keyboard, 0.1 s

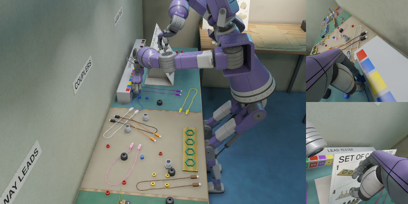R 59 718 1488, 0 100 0, -56 0 83, 20, tips 15 29 124, 24 65 126, 6 65 125, -10 40 66. L -108 914 1321, 1 100 1, 11 -1 99, 5, tips 19 -35 125, 20 -58 127, 4 -52 122, -10 -40 66. Base. Camera 966, 0 60 80, 100 1 0

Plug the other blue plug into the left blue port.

L> a2 x5
